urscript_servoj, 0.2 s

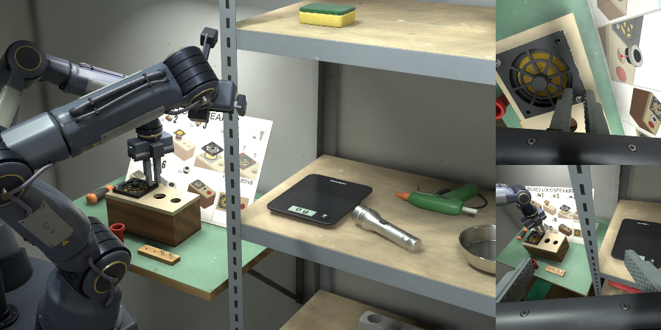R joints 5 -37 -10 105 23 70 128, 298 -283 480, 72 48 -50, 51 -86 -9, 110. L joints 2 46 17 77 -35 67 -80, 559 157 123, 0 0 -100, 96 -29 0, 14. Torso joints 479. Base. Camera -610 -1095 876, 72 57 -39, 62 -79 -2
servoj([0.0893, -0.6465, -0.1777, 1.8285, 0.4061, 1.2237, 2.2317]) # right
rq_move(0) # right
servoj([0.0270, 0.7974, 0.2923, 1.3487, -0.6087, 1.1607, -1.3933]) # left
rq_move(223) # left
set_torso([0.479])
set_base([0.000, 0.000, 0.0000])

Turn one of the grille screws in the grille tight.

servoj([-0.0293, 0.7880, 0.1916, 1.3465, -0.5273, 1.1352, -0.9567]) # left
set_base([0.000, 0.000, -0.0001])
